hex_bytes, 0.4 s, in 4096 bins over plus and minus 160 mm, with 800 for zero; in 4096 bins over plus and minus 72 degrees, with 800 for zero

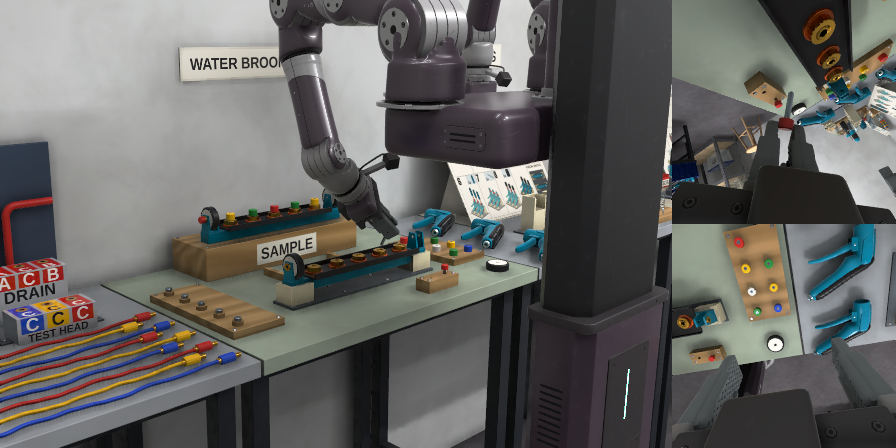R 308 223 1815, 0 100 0, 73 0 68, 94. L 104 361 1516, 55 67 49, -10 -53 84, 13. Base. Camera 1298, 0 23 97, 100 0 0

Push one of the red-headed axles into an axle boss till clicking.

800800800800800800000A646DE50F82580CC6AFFF800800800
